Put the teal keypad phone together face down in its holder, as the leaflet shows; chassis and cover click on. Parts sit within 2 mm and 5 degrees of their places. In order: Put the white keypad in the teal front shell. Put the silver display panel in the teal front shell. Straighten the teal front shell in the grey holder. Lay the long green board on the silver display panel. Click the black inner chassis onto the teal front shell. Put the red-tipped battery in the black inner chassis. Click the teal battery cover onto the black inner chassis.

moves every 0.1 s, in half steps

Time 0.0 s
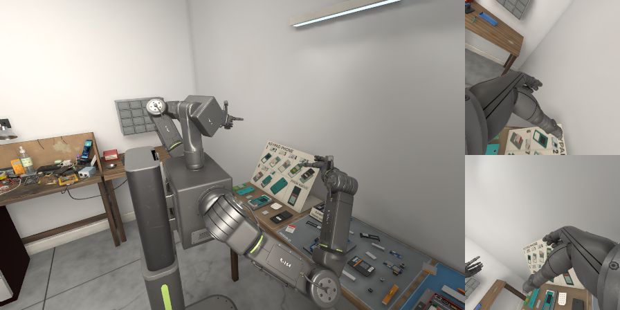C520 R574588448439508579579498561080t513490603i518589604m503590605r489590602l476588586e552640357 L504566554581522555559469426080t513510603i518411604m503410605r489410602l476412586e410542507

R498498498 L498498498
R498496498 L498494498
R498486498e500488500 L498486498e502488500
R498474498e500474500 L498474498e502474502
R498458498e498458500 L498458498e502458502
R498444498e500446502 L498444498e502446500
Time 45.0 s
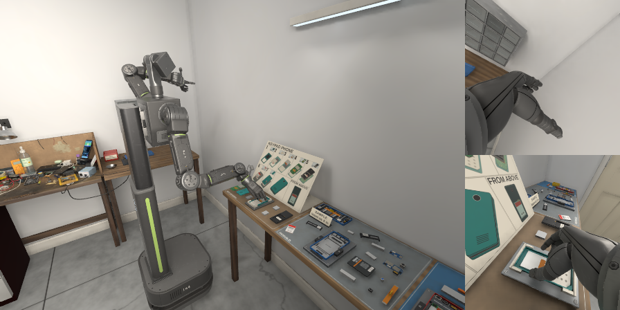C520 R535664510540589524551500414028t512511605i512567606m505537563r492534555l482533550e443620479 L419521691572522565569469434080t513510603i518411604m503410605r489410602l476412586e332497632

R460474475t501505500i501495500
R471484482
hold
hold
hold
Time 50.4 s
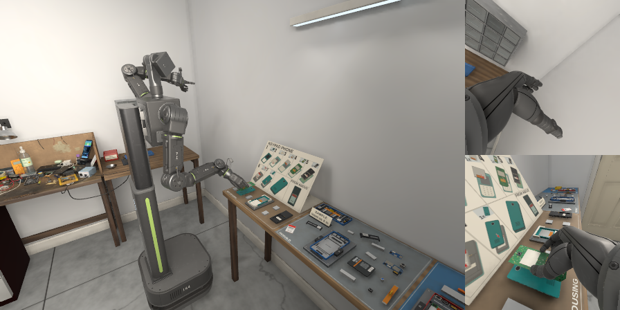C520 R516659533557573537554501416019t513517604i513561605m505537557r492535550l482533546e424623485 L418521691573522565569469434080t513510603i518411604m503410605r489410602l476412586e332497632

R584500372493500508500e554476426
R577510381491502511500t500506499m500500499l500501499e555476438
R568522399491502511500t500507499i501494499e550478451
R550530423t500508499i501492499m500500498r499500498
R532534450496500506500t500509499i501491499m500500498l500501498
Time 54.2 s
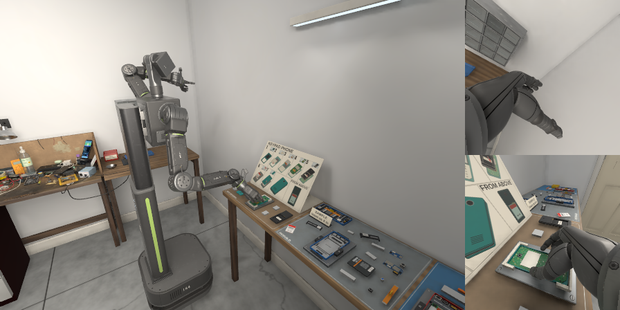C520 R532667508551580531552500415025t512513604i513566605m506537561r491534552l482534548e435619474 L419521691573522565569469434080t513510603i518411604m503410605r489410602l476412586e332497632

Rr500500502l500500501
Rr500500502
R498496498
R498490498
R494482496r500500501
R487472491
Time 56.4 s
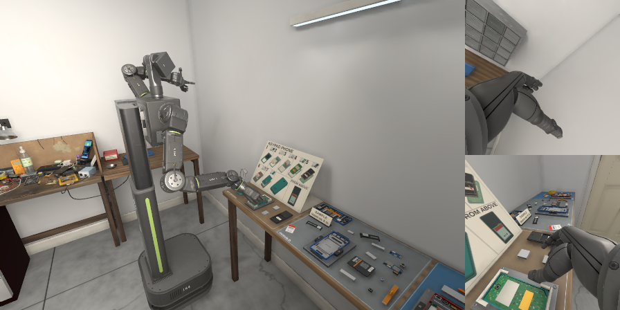C520 R535657490559572537553500415033t512508604i513571605m506537562r491534555l481534549e431611461 L418521691573522565569469434080t513510603i518411604m503410605r489410602l476412586e332497632

R572494387509498487500
R566496399502498494500
R556498414498500500500e549466467
R541502437
R527506458
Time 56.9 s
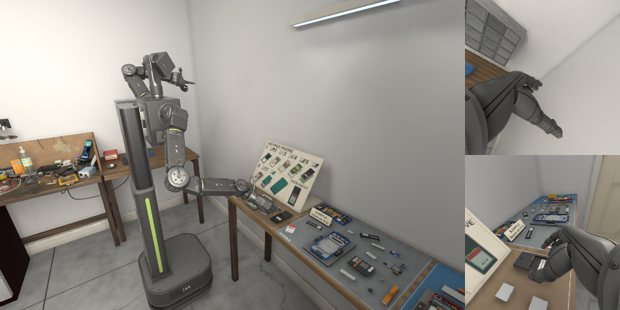C520 R547657472562567540554500416033t512508604i513571605m506537562r491534555l481534549e438605454 L419521691573522565569469434080t513510603i518411604m503410605r489410602l476412586e332497632

R514508477498500502500
hold
hold
hold
hold
R506506504500502504500
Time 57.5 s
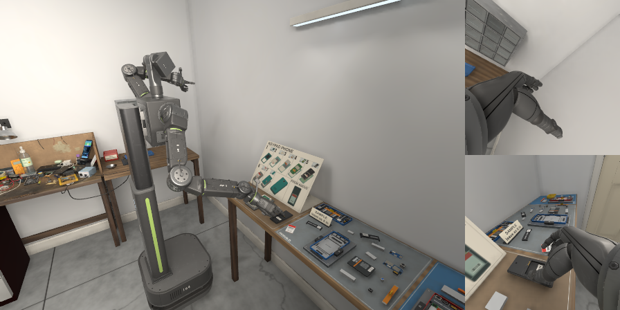C520 R549658469562568539554500416033t512508604i513571605m506537562r491534555l481534549e440604453 L419521691573522565569469434080t513510603i518411604m503410605r489410602l476412586e332497632

R513512509497502508500
R521522516493502516500
R527528518489502519500
R529534520489502519500
R529536518491502517500
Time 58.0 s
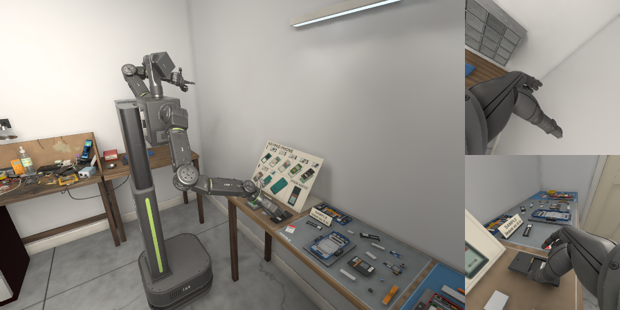C520 R552663471556575535553501415033t512508604i513571605m506537562r491534555l481534549e448605455 L419521691573522565569469434080t513510603i518411604m503410605r489410602l476412586e332497632

R521534516493502512500
R513528509
R506518506
hold
hold
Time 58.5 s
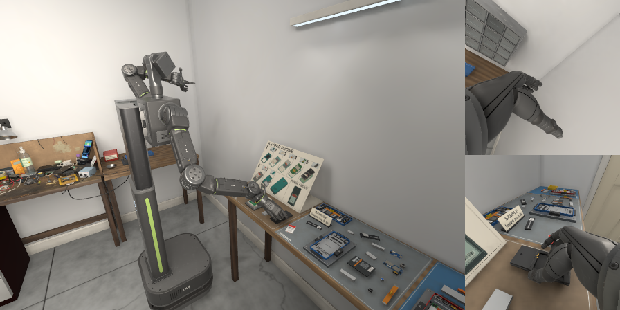C520 R555668473552579533552501415033t512508604i513571605m506537562r491534555l481534549e453607460 L419521691573522565569469434080t513510603i518411604m503410605r489410602l476412586e332497632

R500500500
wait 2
Rt500504500i500496500l501499501
Rt500509500i500491500
Rt500503500i500497500
Rt500507500i500494500m500500499r500500499l500500499
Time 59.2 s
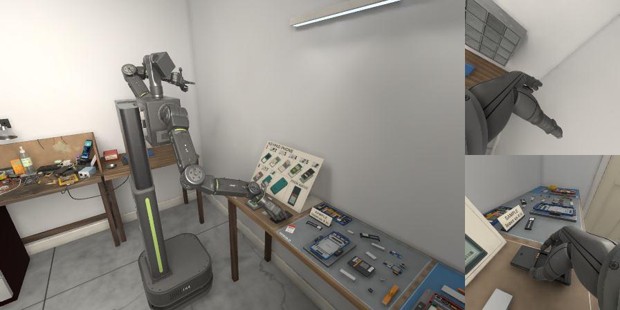C520 R556668473552579533552501415025t513513604i513565605m506537562r491534556l482533550e453607460 L419521691572522565569469434080t513510603i518411604m503410605r489410602l476412586e332497632

Rt500507499i500493499m500500497r500500497l500500498
hold
R498496500t501508499i501492499m500500497l500500498
R496484502t500508499i501492499m500500497r500500498l501500498
R491466507502500498500t500506499i501494499r500500498e493486479
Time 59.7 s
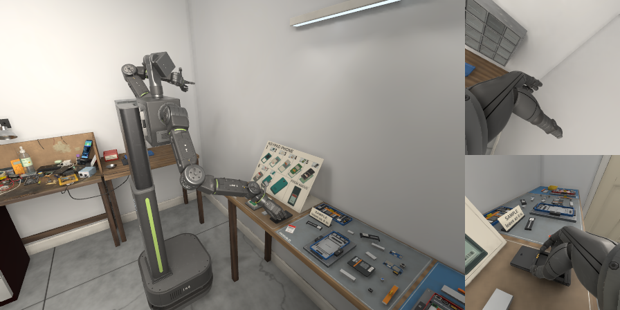C520 R555668473552579533552501415019t513517604i513561605m506537559r492534553l482533547e453607460 L419521691572522565569469434080t513510603i518411604m503410605r489410602l476412586e332497632

R476450532504500494500t500504500i500497500m500500497r500500498l501501498e478490478
R455446563505500492500r500501498e461502487
R437454594505500490500i500496500l500501499e447522506
R426466613505500492500t500505499i500495499e442534524
R419482622502500498500t500506499i500493499m500501499r500501498l500500499e449540536
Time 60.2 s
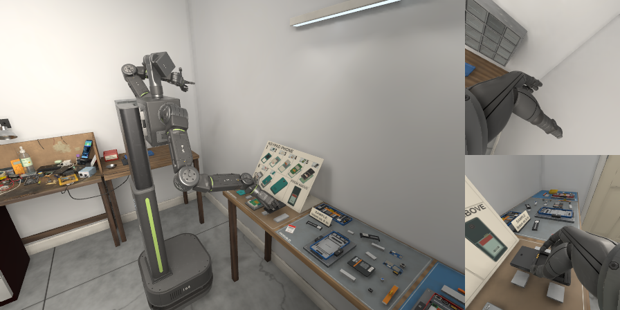C520 R548659486555576534552501415019t513517605i513561605m506537556r492535550l482534545e446608458 L419521691572522565569469434080t513510603i518411604m503410605r489410602l476412586e332497632

R419494624498500504500t500508498i501492498m500501498l500500498e461542545
R428506613495500508500t500509498i501491498e472540550
R439516596495500508500t501510498i502490498m500500498r500501498l500501499e480534549
R457522567
R473526542t501507499i501494499
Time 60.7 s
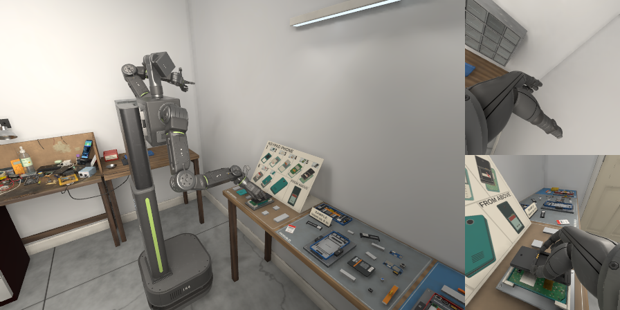C520 R535660507553579532552501414019t513517604i513561605m506538553r492536547l482535543e440615467 L419521691572522565569469434080t513510603i518411604m503410605r489410602l476412586e332497632

R486520521t500503499i500497499
Rm500500502r500499501l500499501
Rr500499502
Ri500497500l501499502
hold
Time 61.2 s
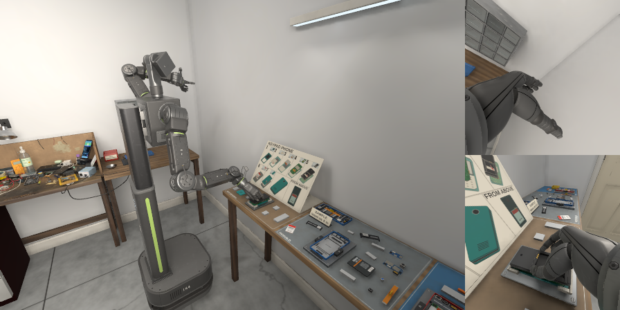C520 R533663509552579533552501415020t513517604i513561605m506537555r492535549l482534544e439616470 L419521691573522565569469434080t513510603i518411604m503410605r489410602l476412586e332497632

hold
R498504500498502502500
R498508500496506502500
R498510500
R500510500
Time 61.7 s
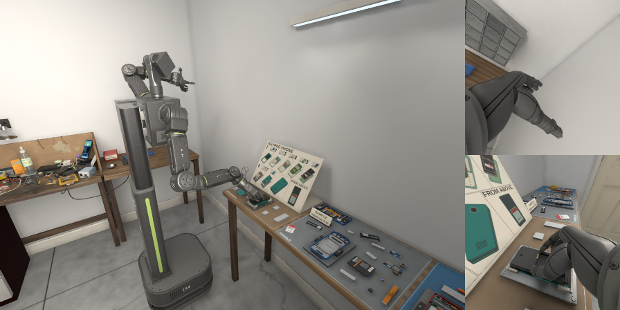C520 R533664509552580530550500413020t513517604i513561605m506537555r492535549l482534545e439617471 L419521691573522565569469434080t513510603i518411604m503410605r489410602l476412586e332497632

R500508500
R500508500m500499501r500500501
R498510498
R498516498
R498522500t500504500i500496499
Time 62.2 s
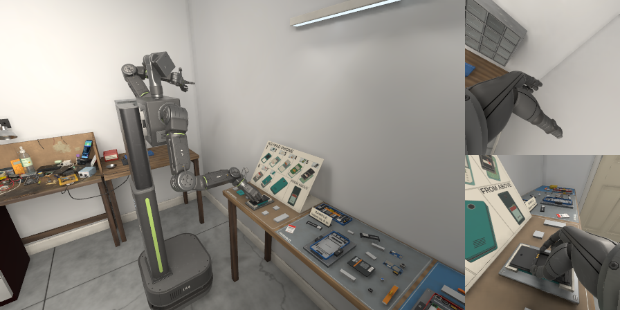C520 R533666509553580530550500413019t513517604i513561605m506537556r492535550l482534545e439617472 L418521691573522565569469434080t513510603i518411604m503410605r489410602l476412586e332497632

R498528500t500505500i500495499r500500499
R500532500t500507500i500493499m500501499l500500499
R502536500t499507499i500492499m500501498r500500498
Rt498508498i499490498l500500498
R504530500t498509498i499489498m500500498r499501498
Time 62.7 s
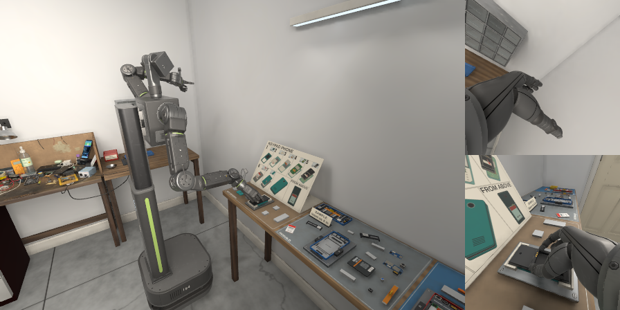C520 R532667509554579530550499413019t516518604i516562605m506537554r492535549l482534544e439618473 L417521691573522565568469434080t513510603i518411604m503410605r489410602l476412586e332497632

R504520500l500501499
R504510500
R504502500
R504496500e506498496
R502496500
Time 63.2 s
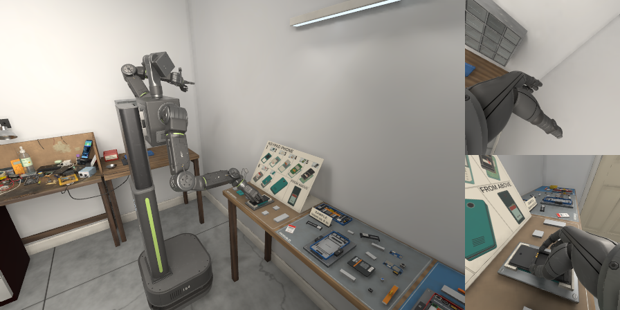C520 R533666509553579530550499413019t515517604i514561605m506537553r491536547l482535543e439618472 L418521691573522565569469434080t513510603i518411604m503410605r489410602l476412586e332497632

hold
R500498500
hold
Rt499506500i500493499
Rt500503500i500496499
Rm500500501r500500501l500500501
Rt500501500i500499500m500500503l501499502
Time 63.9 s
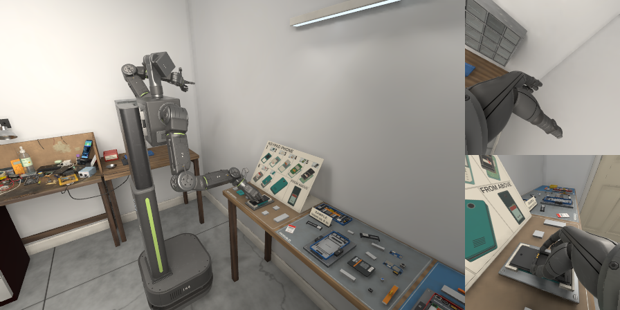C520 R533666509552580530550500413019t513517604i513562605m506537553r491536548l482535544e439618472 L419521691573522565569469434080t513510603i518411604m503410605r489410602l476412586e332497632

Rt500497500i500502500m500499506r500498505
Rt499495500i499505500m500499508r500499503l500499504
Rt499494500i499506500r500499506l500499503
Rt499494500
Ri500502500r500499503l500500501
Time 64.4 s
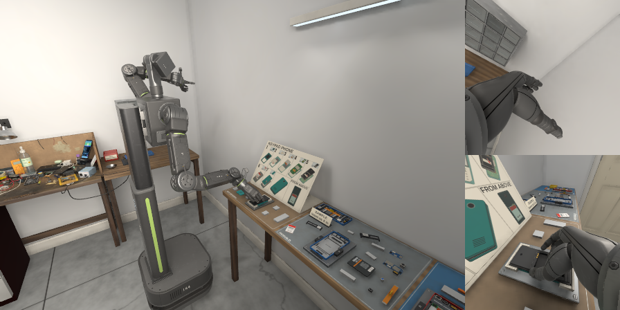C520 R533666509552580530550500413027t513512604i512567605m506536562r491534554l482533548e439618472 L419521691573522565569469434080t513510603i518411604m503410605r489410602l476412586e332497632

Rt500499500l500500501
R500496498r500500501l500500501
R500484498
R503468492500498498500l501500501
R510452471504494494500
R520444443507486490500
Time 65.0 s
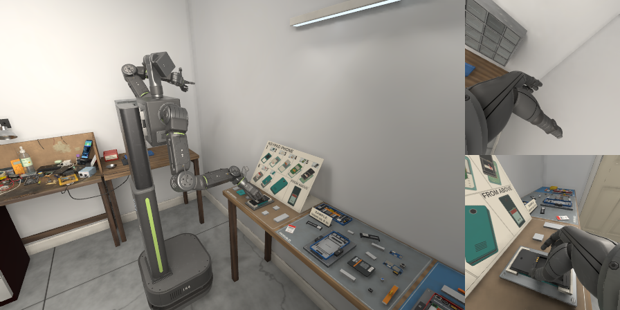C520 R534662508553579530550500414028t513511604i513567605m506536562r491534556l482533549e439617470 L419521691573522565569469434080t513510603i518411604m503410605r489410602l476412586e332497632

R530448412513478485500l500500501e495438405
R540458391516472479500e496424395
R547470377520466477500
R550478371520462479500
R552486367517460483500
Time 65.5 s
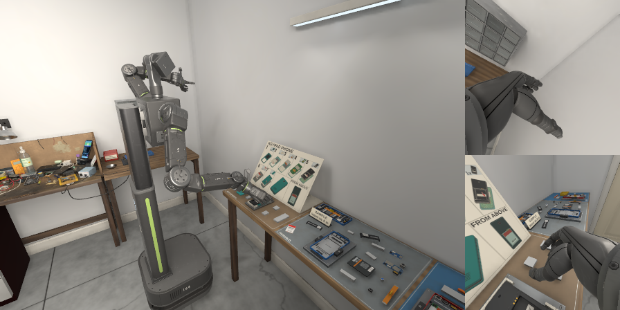C520 R541655489554569548565501424028t513511604i513567605m506536562r491534556l482533550e439603452 L418521691573522565569469434080t513510603i518411604m503410605r489410602l476412586e332497632

R552490367513460487500
R554494368507464492500
R554498368500468498500
R554504370494476502500
R551508375492484503500
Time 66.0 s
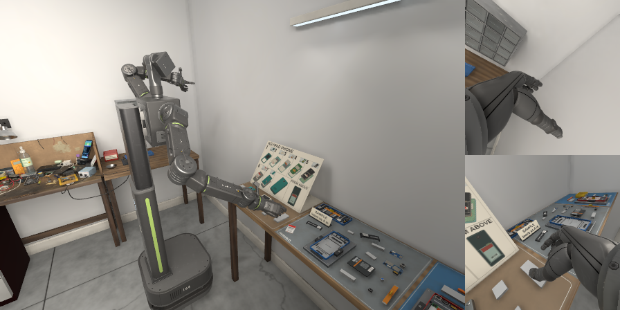C520 R551655464544564563582501442028t513511604i513567605m506536562r491534556l482533550e449589443 L419521691573522565569469434080t513510603i518411604m503410605r489410602l476412586e332497632

R544514391490492505500
R535520410
R522526439
R513526465
R505520486
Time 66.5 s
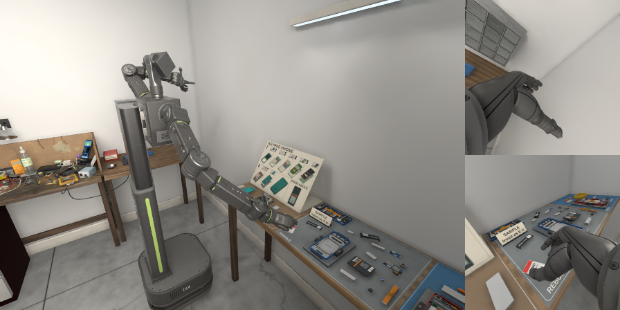C520 R557659447540568562584500445028t513511604i513567605m506536562r491534556l482533550e461587446 L419521691573522565569469434080t513510603i518411604m503410605r489410602l476412586e332497632

R500512496
hold
R498500500498500500500
hold
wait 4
R498496502
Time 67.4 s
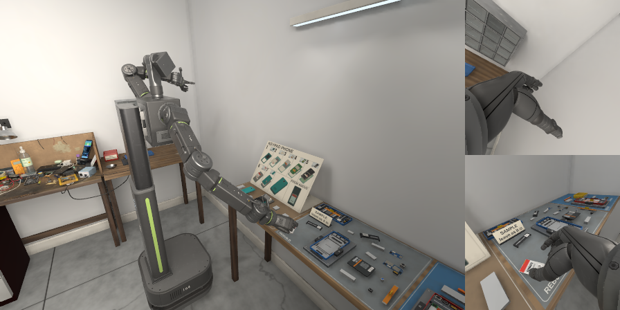C520 R557660447540568561584500445028t513511604i513567605m506536562r491534556l482533550e462588448 L419521691572522565569469434080t513510603i518411604m503410605r489410602l476412586e332497632

hold
hold
hold
hold
R502506506496500502500t500501500i500499500
R505514512494500506500t500506500i500494500m500500499r500500499l501500499
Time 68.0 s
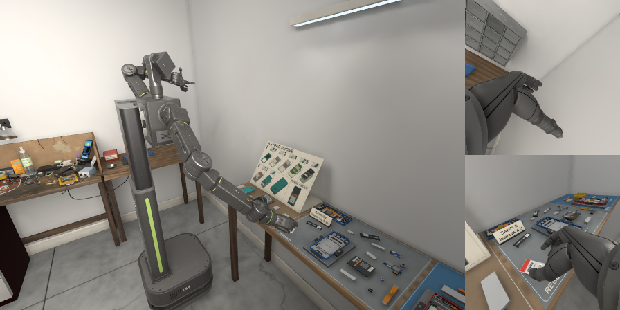C520 R557661447540569561584500445027t513512604i513567605m506536562r491534556l482533550e462588447 L419521691572522565569469434080t513510603i518411604m503410605r489410602l476412586e332497632

R511522519487500511500t500502500i500498500m500500501r500499500l501500500
R513528521483500515500t500503500i500497500
R515534521481502513500t499500500i500501500
R513536521483502511500t500501500i500499500
R511534517t500500501i500500501
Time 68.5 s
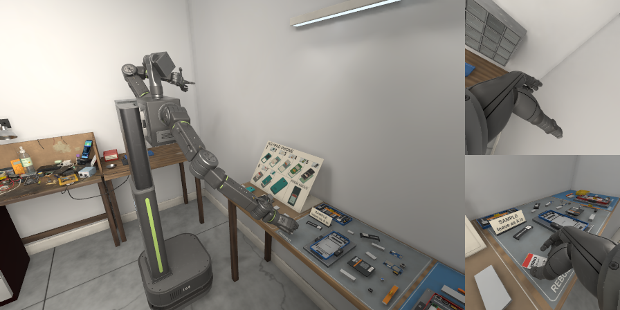C520 R560667451534578553583501445022t512515604i513564605m506536563r491533556l482533550e467588451 L419521691572522565569469434080t513510603i518411604m503410605r489410602l476412586e332497632

R507526513t501500500i500499500r500501500
R503518508i501500500
R500508504i500500499
hold
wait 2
Rt499503500i500498500
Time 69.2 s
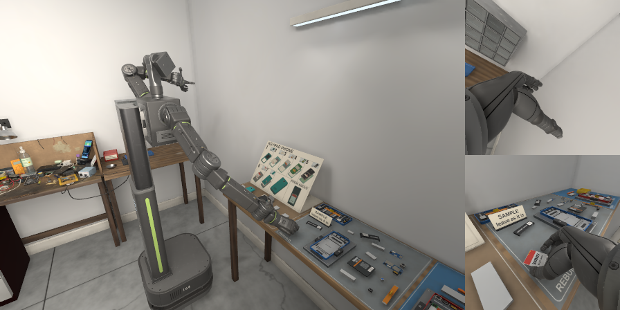C520 R561670452533579552583501445022t513515604i513564605m506536563r492534556l482533550e470590454 L419521691572522565569469434080t513510603i518411604m503410605r489410602l476412586e332497632

Rt499508500i500493500
Rt499502500i500498500
Rt501506499i501495500m500500498r500500499l500500499
Rt500499500i500497500m500501500l500499500
hold
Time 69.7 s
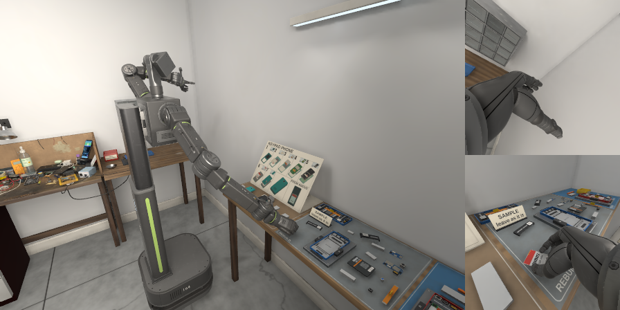C520 R561670452533579552583501445015t513520604i513558605m506537562r492534555l482533550e470590454 L419521691572522565569469434080t513510603i518411604m503410605r489410602l476412586e332497632

Ri500496500
Ri500496500
Rt500502500i500499500
Rt501508499i501495499m500500498r500500499l500501499
R498496500m500500497r500500497l500500498
R498484500t500506499
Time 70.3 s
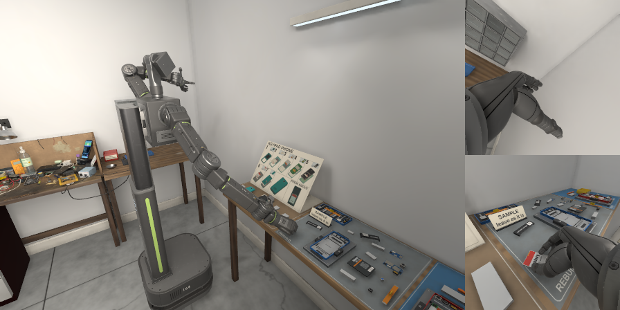C520 R561670452533579552583501445011t513522604i513555605m506537561r492534554l482533549e470590454 L419521691572522565569469434080t513510603i518411604m503410605r489410602l476412586e332497632

R496466502t500504499m500500497l501500498
R487442515504506498500m500500497r500500498l501501498
R473426536506512496500
R457424567511520493500m500500498r500501498e436454437
R441432592513526491500t500505499i500495499l500501499
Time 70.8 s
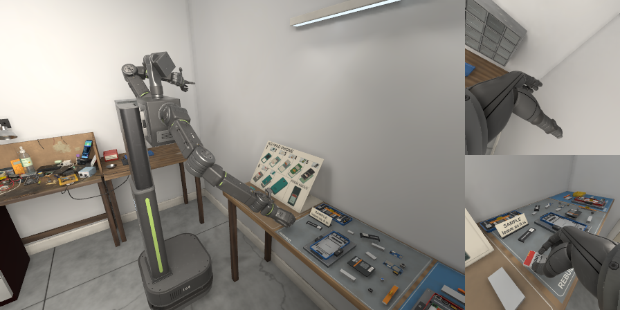C520 R558661456537577552580502440011t513522604i514555605m506537557r492534551l482534546e464582445 L419521691572522565569469434080t513510603i518411604m503410605r489410602l476412586e332497632

R432446607513532489500t500507499i500494499m500500498r500501498l500500498
R425460615511534489500t500508498i500493498m500500498l500500498
R423472617507536490500t501509498i501491498m500500498r500500498l500500498e429556505
R421482621502536496500t501510497i502490497m500500498r500501498e444568522
R421492623498534502500l500501499e463574535
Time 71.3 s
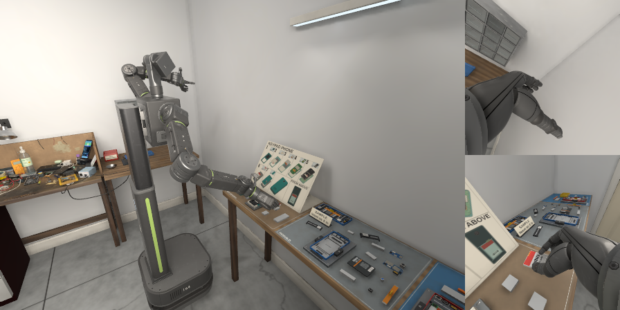C520 R545654478552572545565501424010t513523604i513555605m506537554r492535548l482534544e450588442 L419521691572522565569469434080t513510603i518411604m503410605r489410602l476412586e332497632

R423500625493530508500m500501498l500501499e478578549
R425510621493522512500r500501499e488576557
R429520615493514514500e491574564
R441534596493508512500e492564560
R454544575t501509498i500492497
